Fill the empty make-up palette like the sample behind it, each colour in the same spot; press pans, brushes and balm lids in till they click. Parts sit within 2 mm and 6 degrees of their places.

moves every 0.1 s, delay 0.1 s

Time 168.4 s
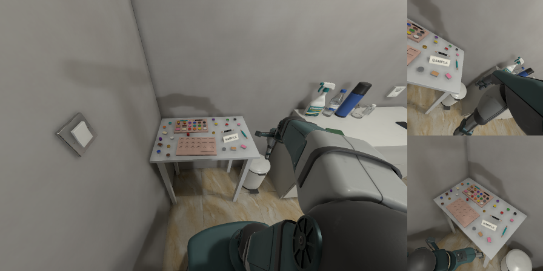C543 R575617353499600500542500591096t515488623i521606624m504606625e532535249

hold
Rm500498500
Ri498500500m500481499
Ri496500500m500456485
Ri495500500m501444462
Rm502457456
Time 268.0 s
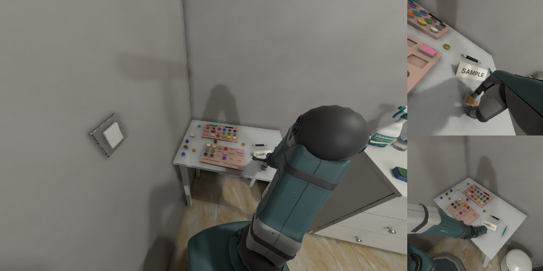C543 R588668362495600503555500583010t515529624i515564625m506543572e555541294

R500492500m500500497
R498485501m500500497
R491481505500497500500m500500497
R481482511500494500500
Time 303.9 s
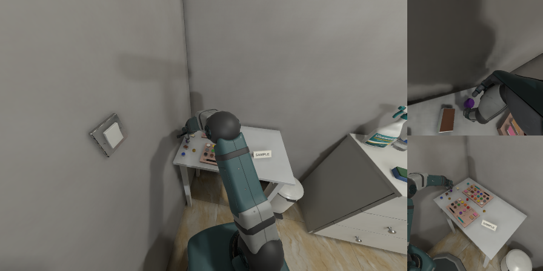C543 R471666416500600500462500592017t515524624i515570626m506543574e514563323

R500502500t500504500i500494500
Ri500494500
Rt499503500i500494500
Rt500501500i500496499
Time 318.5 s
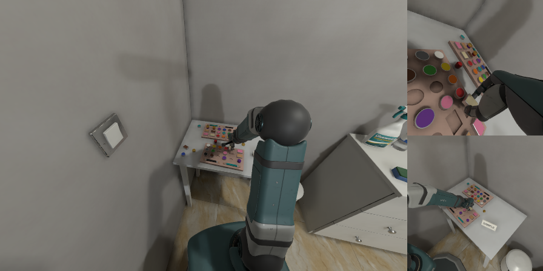C543 R545661394510600500494500600010t515529624i515563625m507545563e541544305

hold
hold
hold
R501500500
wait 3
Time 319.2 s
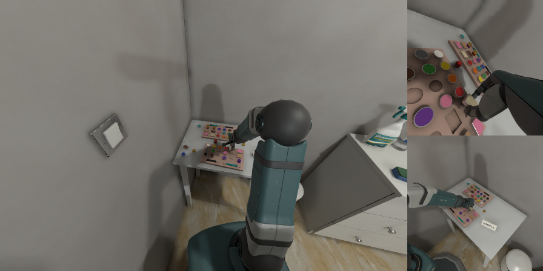C543 R545661394510599500493500600010t515529624i515563625m507545563e541544305

R503501498500501500500
R506503497
R505503498
hold
R501500499
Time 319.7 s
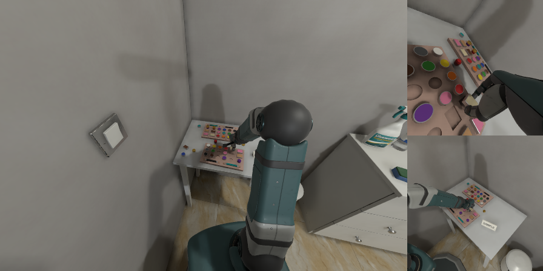C543 R547662394510599500494500600010t515529624i515563625m507545563e542544305

hold
hold
hold
R501501500501506504500
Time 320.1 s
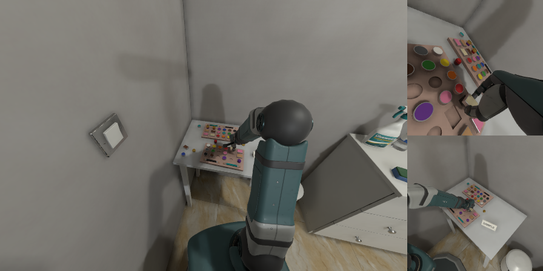C543 R547662393510599500495500600010t515529624i515563625m507545563e542544305

R501503501501511508500
R501503501500512509500
R501503500500512508500
R501503500501508505500
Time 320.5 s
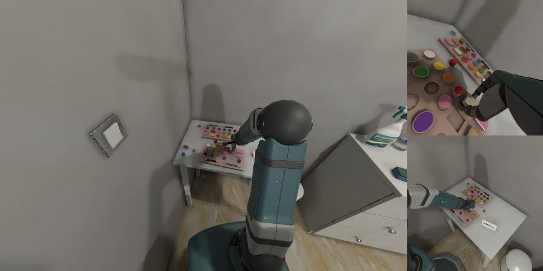C543 R547663394500600500509500600010t515529624i515563625m507545563e542545306

R501504500
R500505500500500500500
R500505500
hold
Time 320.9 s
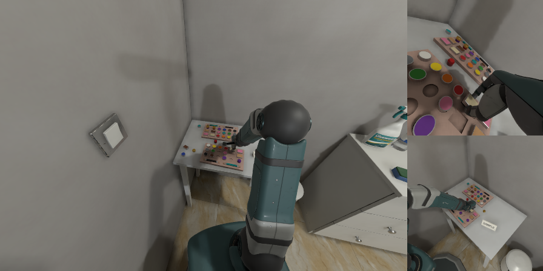C543 R547665394497600501514500599010t515529624i515563625m507545563e543545307

Rt502508498i501493498
Rt500503499i500498499
Rt500499500i500501500
Rt500497500i500503500
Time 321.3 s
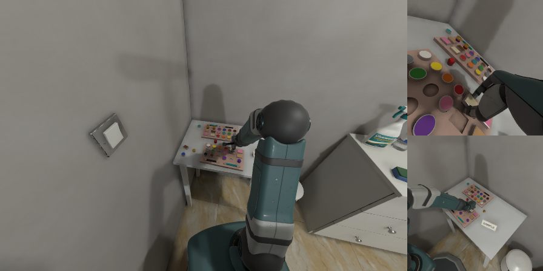C543 R547665394497600501514500599011t516528624i515564625m507545563e543546307

Rt500496500i500503500
Ri500503500
hold
hold
R500499500t500496500i500506500m500499502
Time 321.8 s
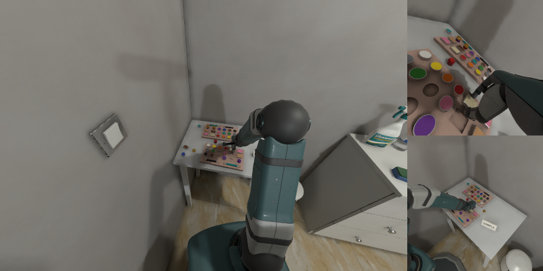C543 R547665394497600501514500599016t515525624i515567625m507545563e543546307

R500494500i500507500m500499506
R500490500t500497500i500505500m500499508
R500492499i500501500m500499507
Rm500500505
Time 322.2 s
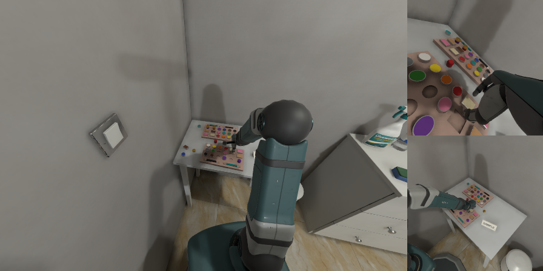C543 R547662394497600501514500599022t515521624i515573625m507543569e542545306

Rm500501504
hold
R498499501t500499500
R487495502500497500500
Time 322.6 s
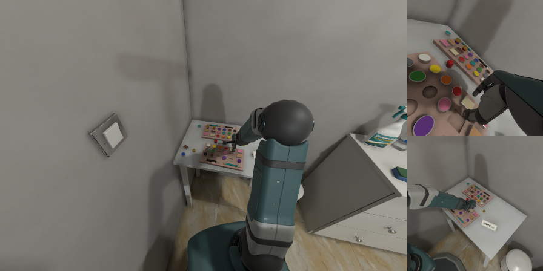C543 R547662393497600501514500599022t515521624i515573625m507544574e542544305

R473491503500494500500
R459492503500490499500
R449494504500488499500
R444496506500487500500
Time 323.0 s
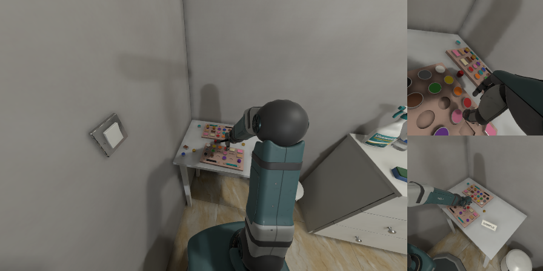C543 R534659395498600500503500600023t515520624i515573625m507544574e539544304

R443498506500487500500
R443500505500488500500
R442500505500488500500
R442500504500488500500
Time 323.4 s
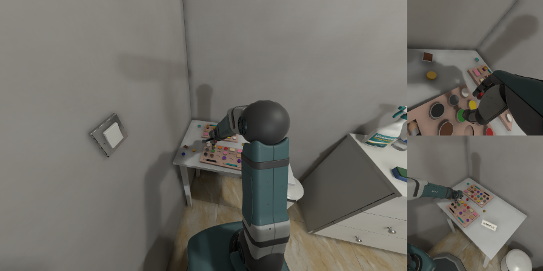C543 R511658397499600500484500599023t515520624i515573625m507544574e532545306

R442502504500488500500
R442503504500489500500
R444505504500489500500
R453505503501491500500
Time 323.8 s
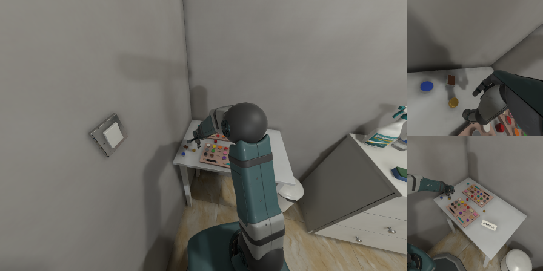C543 R487659399500600499468501595023t515520624i515573625m507544574e523549310

R464505502501494500500
R476505501500496500500
R485505500500498500500
R492502500
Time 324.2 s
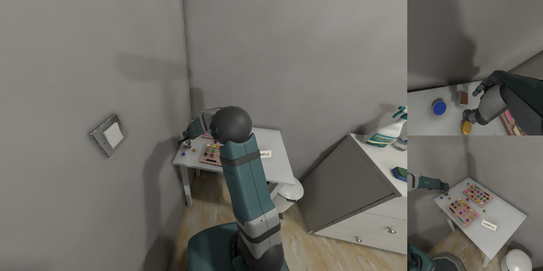C543 R474662400500600500459501591023t515520624i515573625m507544574e517553313

hold
R500500500
hold
R500500498500500500500
R500500489500499500500
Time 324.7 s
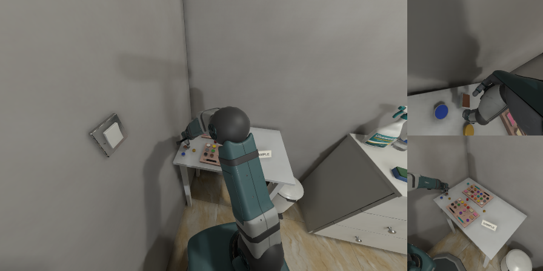C543 R473662400500600500459500591023t515520624i515573625m507544574e516553314

R500501479500498500500
R499502474500497500500
R498502475
R499502484500499500500
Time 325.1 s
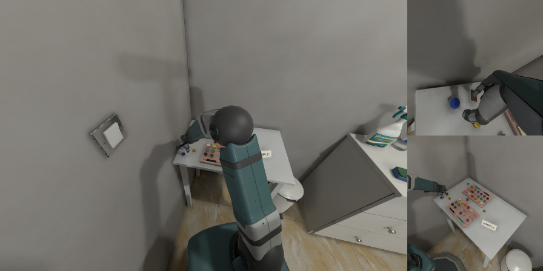C543 R472663392500600500456500590023t515520624i515573625m507544574e516551310

R500503494
R499508500
R499513500
R500512500
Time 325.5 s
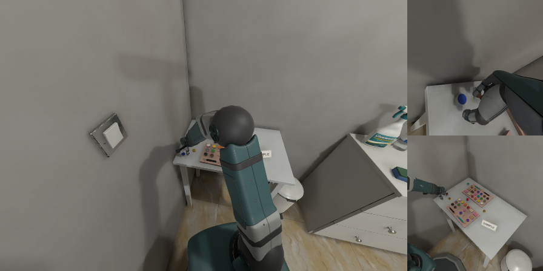C543 R472665389500600500456500590023t515520624i515573625m507544574e516550309

R501507500
R504503503
R507501505500502500500
R509500505
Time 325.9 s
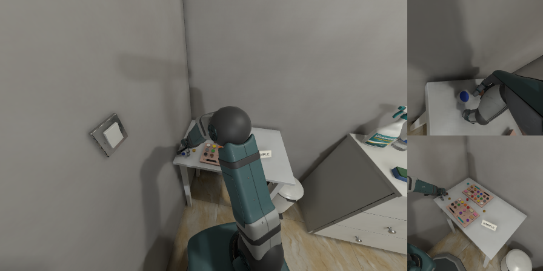C543 R473668390500600500456500590023t515520624i515573625m507544574e516551311

R510500505500502500500
R510500505500502500500
R510500507500502500500
R509500508500502500500
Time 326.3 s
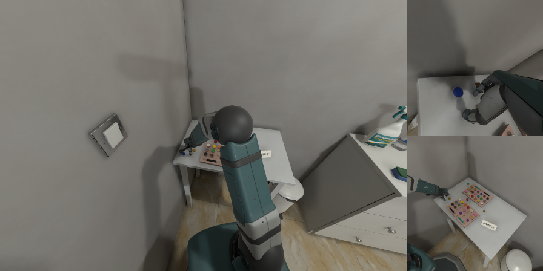C543 R477668392500600500459500591023t515520624i515573625m507544574e517552312

R508500508500502500500
R505500505
R502498501
R501492500
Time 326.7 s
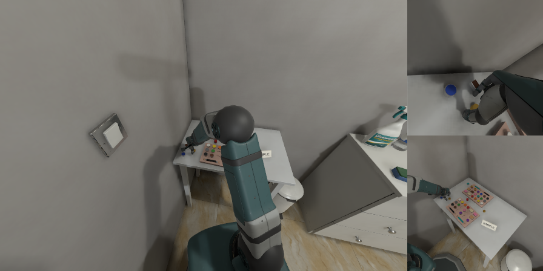C543 R480668395500600500461500592023t515520624i515573625m507544574e518552313

R500486500500501501500
R499488504499505504500t500504500i500496500m500500499
R498493508498510507500t500500501i500501500m499500500
R498497511497512508500t500504500i500497500
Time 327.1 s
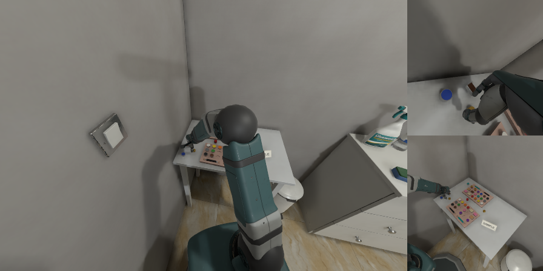C543 R479664396496600499466499594021t515522624i515571625m507544574e519551311

R499497511497512508500t500499500i500501500m500500501
R499499510498512509500
R499500510499512509500
R499500510499512509500
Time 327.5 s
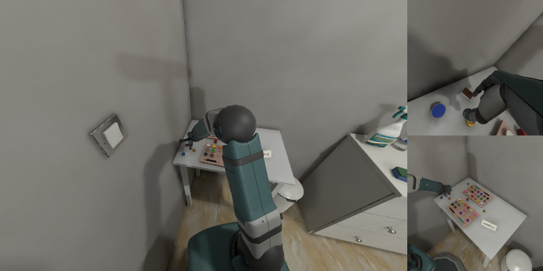C543 R478663400484599497484500599021t515522624i515572625m506544574e519552313

R499500509499511509500
R499500506500507506500
hold
hold
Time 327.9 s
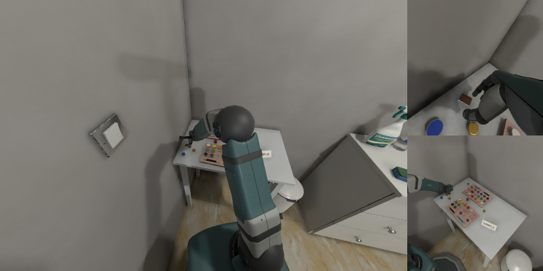C543 R477663403473596499497500600022t515521624i515572625m506544575e519553314

hold
R493503505
R487507508500499501500
R490510507
R497510502t500505500i500496500
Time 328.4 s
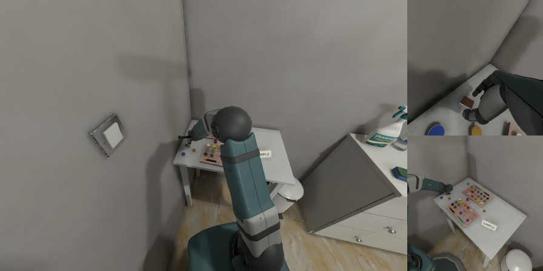C543 R474664405473596499496500600022t515521624i515572625m506544575e517555316

R500508500
R500506500t500505500i500496500
Rt500504500i500496500
Rt500504500i500496500
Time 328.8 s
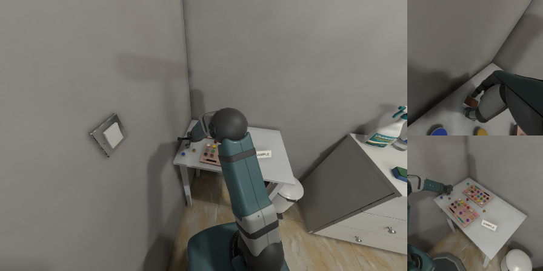C543 R473668406473596499496500600015t515526624i515569625m507544575e516557318

Rt500504500i500496500
Rt500504500i500496500
Rt500501500i500498500
Rt500505499i500495499m500500498
R500500500500499499500t500509497i501491497m500500497
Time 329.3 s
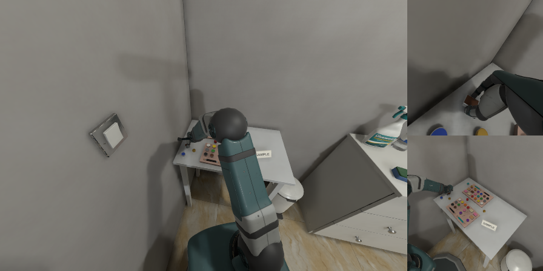C543 R473668406473596499496500600011t515529625i515565626m507544574e516557318

R499501500500495496500t501510497i502490497
R498502500500490492500t501511497i502489497m500500497
R498501500501487490500m500500497
R498501500502487491500t500508498i500492498m500500498
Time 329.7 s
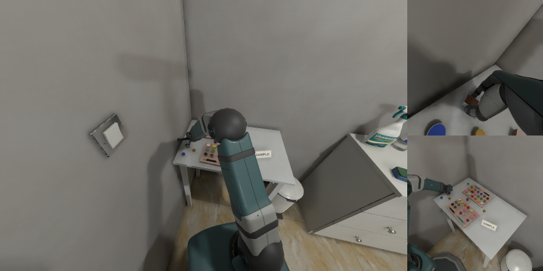C543 R473668406481598497486500599009t516530624i516564625m507544571e516558319

R499501500501492494500t500503499i500497499m500500501
R499500500t499499500i500501500m500500502
R500500500t500497500i501503500
R500499500
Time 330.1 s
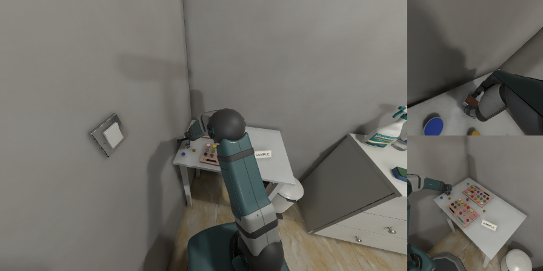C543 R473668406488599497477500597011t516529624i515565625m507544571e515558319

Rt500502500i500499500m499500503
Rt500507499i500494499m500499502
Rt500510498i500490498m500500498
Rt500501500i499500500m500500501
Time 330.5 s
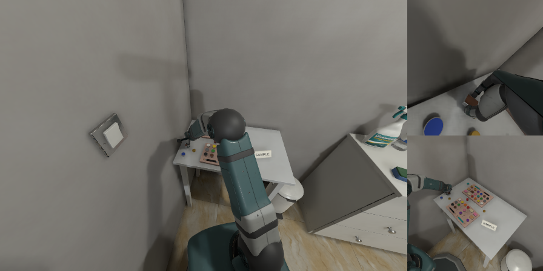C543 R473668406488599497477500597010t516530624i516565625m506543573e515558319

Rt500504499i500497499m499500500
Rt500508498i501493498m500500498
R500499500t501509497i502490497
R500492500t501510498m500500497
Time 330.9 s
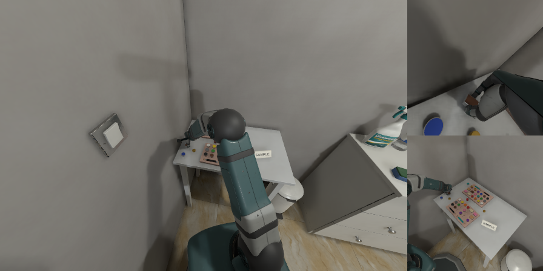C543 R473668406488599497477500597009t515530624i515565625m506544571e515558319

R502485499m500500497
R510482497500501500500i501491498m500500497
R520484494500503500500m500500497
R532487491500505500500
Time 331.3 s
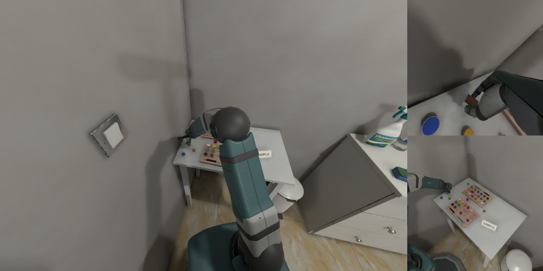C543 R476662405488599497478500598009t516531624i516565625m506544568e517555316

R541490487500507500500m500500497
R546493486500508500500
R547496486500508500500
R548498487500508499500m500501498
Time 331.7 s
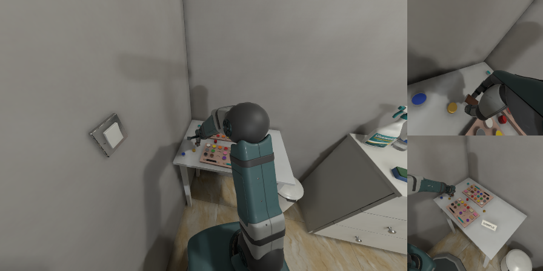C543 R493658399487599499488499599008t516531624i515565625m506544565e524548310

R548499486499508499500
R548499486499509500500
R548500487500510500500
R549501487500510500500
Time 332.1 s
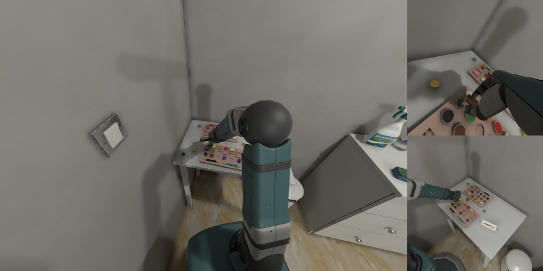C543 R513658393487599500501500600009t516531624i515565625m506545563e531544304

R549502486499510499500
R548504486499510499500
R547506487500510499500
R540506489500509500500
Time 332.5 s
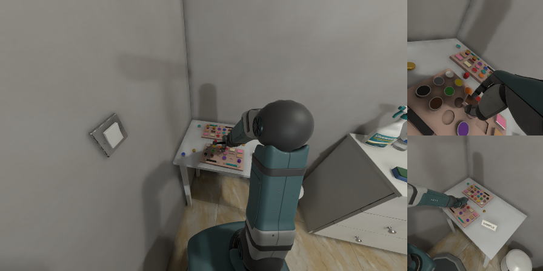C543 R532659388487599502516500599009t516531624i515565625m506545563e538541299

R530506491500507500500
R521506494500504499500
R514505497500502499500
R507502499
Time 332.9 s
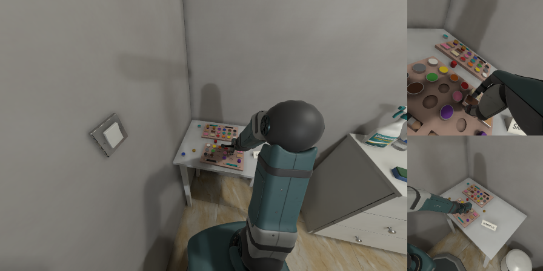C543 R543662384488599503525500597009t516531624i515565625m506545563e541541299

hold
hold
hold
R501503499500501500500
R500506499500501501500
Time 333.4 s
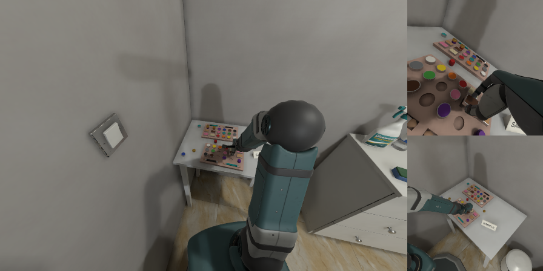C543 R544662384488599503525500597009t516531624i515565625m506545563e542541299

R500507500
R500506500
R500504500
R500503500
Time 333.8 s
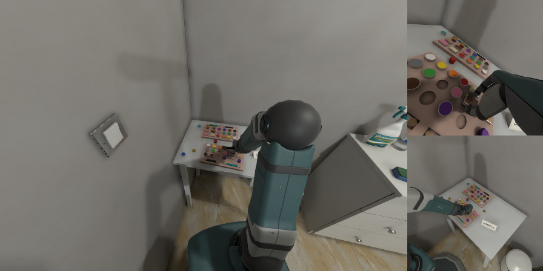C543 R545665384488599503526500597009t516531624i515565625m506545563e542542301

hold
R500501499t500507498i501493498
Rt500502499i500498499
Rt500499500i500501500
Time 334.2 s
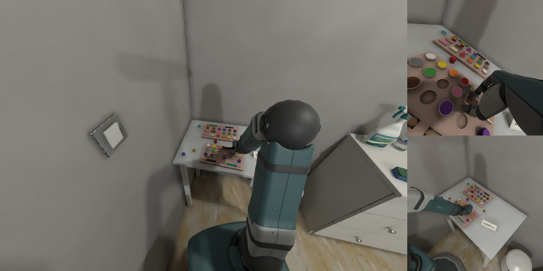C543 R544665384488599503526500597009t516531624i515565625m506545563e542542301

R500500500t500496500i500503500
hold
hold
R500499500
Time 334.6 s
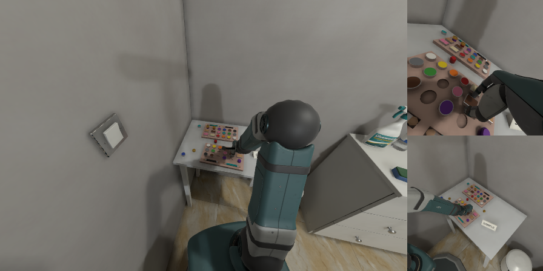C543 R544665384488599503526500597013t516528624i515567625m506545563e542542301

R500494499i500502500
R500489497
R500491498t500498500i500499500m500499504
Ri500499500m500498507
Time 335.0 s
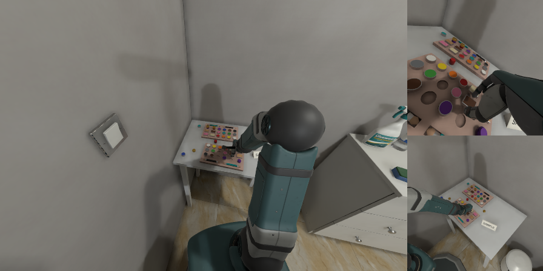C543 R544662383488599503526500597015t515527624i515569625m506545563e542541299

Rm500498508
Rm500500503
R499499500t500498500i500502500m500500502
R496497504499496498500m500500502
